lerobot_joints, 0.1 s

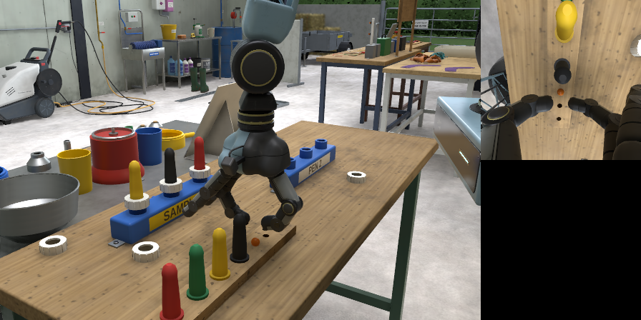R joints -13 30 1 136 -2 14 34, 486 107 60, -1 0 -100, 95 -31 0, 24, tips 0 -25 158, 30 123 159, 0 22 160, -30 123 159. Torso joints 565. Base. Camera 349 837 425, 21 -93 -31, -98 -22 0
{"j1.pos": -13.5, "j2.pos": 30.2, "j3.pos": 0.7, "j4.pos": 136.0, "j5.pos": -1.7, "j6.pos": 14.1, "j7.pos": 33.7, "grip.pos": 16, "thumb_x.pos": 0.0, "thumb_y.pos": -25.1, "thumb_z.pos": 157.8, "index_x.pos": 30.3, "index_y.pos": 122.7, "index_z.pos": 158.8, "middle_x.pos": 0.0, "middle_y.pos": 22.4, "middle_z.pos": 160.2, "ring_x.pos": -30.3, "ring_y.pos": 122.7, "ring_z.pos": 158.8, "t1.pos": 564.7, "forward.pos": 0.0, "left.pos": 0.0, "turn_left.pos": 0.0}

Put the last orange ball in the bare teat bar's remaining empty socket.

{"j1.pos": -13.3, "j2.pos": 30.4, "j3.pos": 0.9, "j4.pos": 136.2, "j5.pos": -1.6, "j6.pos": 13.6, "j7.pos": 33.6, "grip.pos": 16, "thumb_x.pos": 0.0, "thumb_y.pos": -25.4, "thumb_z.pos": 157.8, "index_x.pos": 30.3, "index_y.pos": 124.9, "index_z.pos": 156.7, "middle_x.pos": 0.0, "middle_y.pos": 22.0, "middle_z.pos": 160.1, "ring_x.pos": -30.3, "ring_y.pos": 124.9, "ring_z.pos": 156.7, "t1.pos": 564.8, "forward.pos": 0.1, "left.pos": 0.0, "turn_left.pos": 0.0}
